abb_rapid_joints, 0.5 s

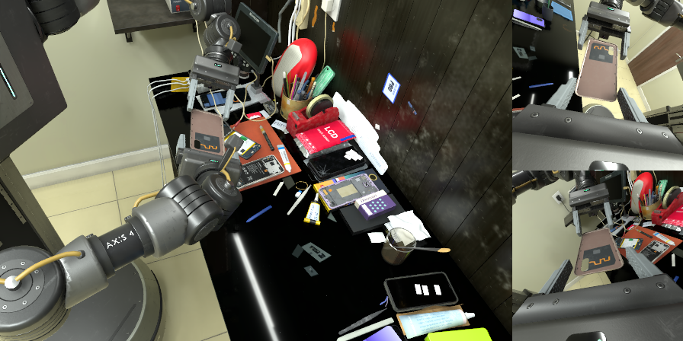R joints 76 -5 -88 66 -38 42 -109, 435 237 270, -53 79 -31, 84 43 -33, 98. L joints 102 96 -120 123 -25 34 -104, 378 346 266, 28 -86 -42, -84 -43 33, 75. Torso joints 762. Camera 763 -273 879, -25 61 -75, 91 42 4
T_ROB_R: MoveAbsJ [76.4,-4.9,-87.8,66.3,-37.7,41.7,-108.7], vmax, fine, tool0;
T_ROB_R: g_MoveTo 98.3;
T_ROB_L: MoveAbsJ [101.5,96.1,-120.3,122.9,-25.2,34.2,-103.7], vmax, fine, tool0;
T_ROB_L: g_MoveTo 75.3;
Set_torso [761.8];

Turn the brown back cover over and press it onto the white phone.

T_ROB_R: MoveAbsJ [76.4,-4.9,-87.8,66.4,-37.7,41.6,-108.6], vmax, fine, tool0;
T_ROB_R: g_MoveTo 91.3;
T_ROB_L: g_MoveTo 72.6;
